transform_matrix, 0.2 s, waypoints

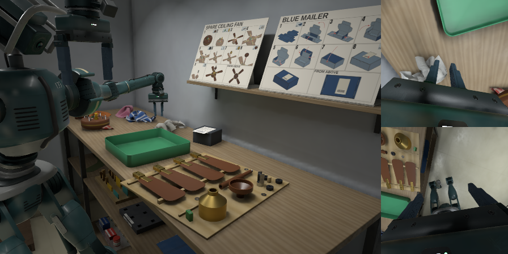R 404 -99 424, 0 0 -100, 0 -100 0, 110. L 60 787 128, 1 0 -100, -86 -51 -1, 27. Base. Camera 847 -564 477, -38 89 -26, 92 40 1
right matrix: 1.000 -0.001 0.001 0.404 -0.001 -1.000 0.001 -0.099 0.001 -0.001 -1.000 0.424; gripper: 0.110
left matrix: 0.507 -0.862 0.008 0.060 -0.862 -0.507 0.000 0.787 0.004 -0.007 -1.000 0.128; gripper: 0.027
base: 0.000 0.000 0.000

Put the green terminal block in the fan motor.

right matrix: 1.000 -0.001 0.000 0.405 -0.001 -1.000 0.001 -0.100 0.000 -0.001 -1.000 0.423
left matrix: 0.507 -0.862 0.009 0.060 -0.862 -0.507 0.001 0.787 0.004 -0.008 -1.000 0.129
